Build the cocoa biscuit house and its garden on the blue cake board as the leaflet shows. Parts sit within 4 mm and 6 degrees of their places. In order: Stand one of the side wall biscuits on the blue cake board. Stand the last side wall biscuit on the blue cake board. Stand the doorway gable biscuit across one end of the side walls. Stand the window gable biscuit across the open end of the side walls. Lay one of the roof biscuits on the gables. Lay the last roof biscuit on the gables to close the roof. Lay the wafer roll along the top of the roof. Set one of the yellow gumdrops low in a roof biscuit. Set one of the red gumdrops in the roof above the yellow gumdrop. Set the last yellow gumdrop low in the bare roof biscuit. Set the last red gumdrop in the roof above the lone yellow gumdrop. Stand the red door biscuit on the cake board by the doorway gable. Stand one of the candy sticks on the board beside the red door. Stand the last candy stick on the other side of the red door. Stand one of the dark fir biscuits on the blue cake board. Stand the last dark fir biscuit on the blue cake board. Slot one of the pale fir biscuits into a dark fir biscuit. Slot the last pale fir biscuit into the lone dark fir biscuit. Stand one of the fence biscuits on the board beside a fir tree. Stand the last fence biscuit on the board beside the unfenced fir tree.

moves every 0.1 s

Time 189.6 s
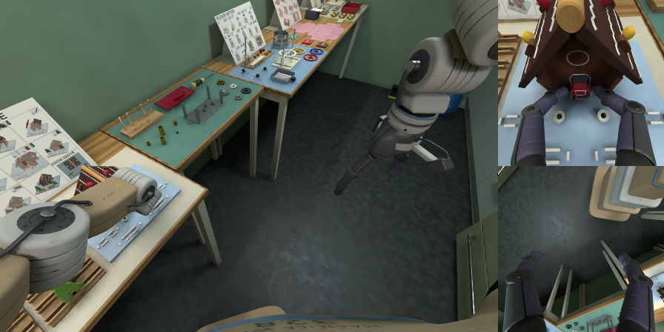C549 R562591320500600500407500463123t500430646i500570647e610507302 L396657346436568537551501586039t500528646i500472647e431574278

hold
L500497497
hold
hold
hold
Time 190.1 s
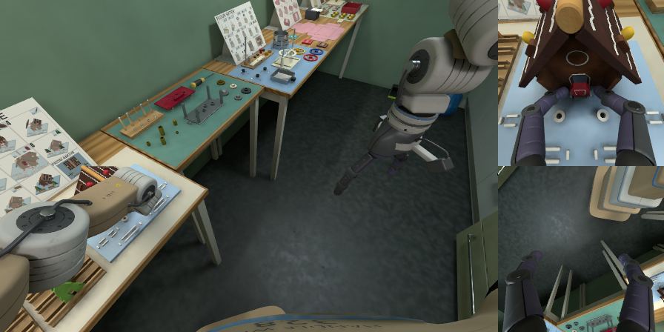C549 R562591320500600500407500463123t500430646i500570647e610507302 L397657346436568537551501586039t500528646i500472647e431573278

L507490492
L515480488499500498500
L518466487495500492500
L517454489491499484500
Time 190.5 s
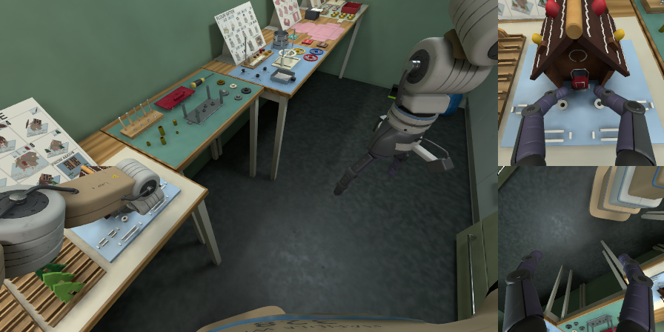C549 R562591320500600500407500463123t500430646i500570647e610507302 L402650343440571536551500586039t500528646i500472647e423565281

L509442494487499478500
L501438498485499476500
L494440500485500477500
L491450500487500480500e499461504
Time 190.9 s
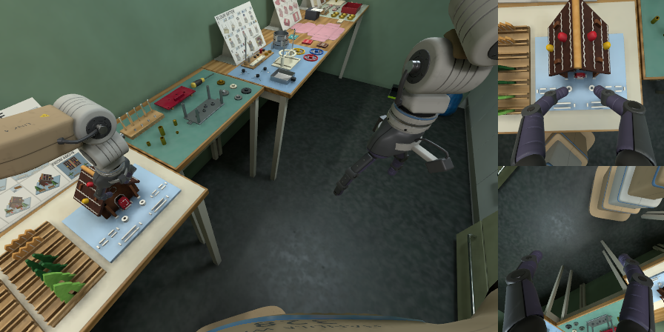C549 R562591320500600500407500463123t500430646i500570647e610507302 L404627342465591520551500586039t500528646i500472647e409545282

L493459500492500486500e504468503
L497470498496499493500e505478503
L499484496
hold
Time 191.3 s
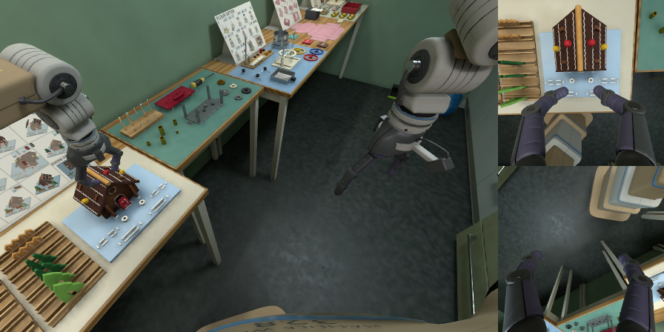C549 R562591320500600500407500463123t500430646i500570647e610507302 L403615342477597513550500586039t500528646i500472647e409535283

hold
hold
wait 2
L500500498
hold
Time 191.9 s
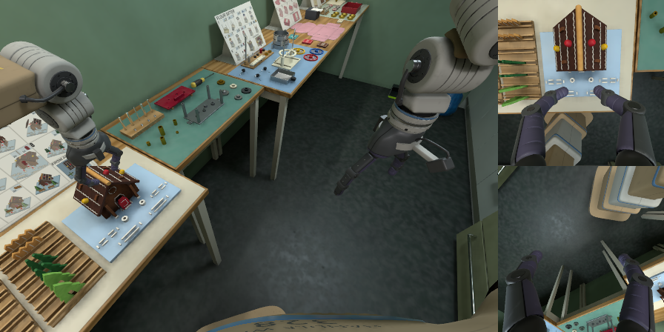C549 R562591320500600500407500463123t500430646i500570647e610507302 L403615342477597512550501586039t500528646i500472647e410535283

hold
L499499497
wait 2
B503502500
B509506500
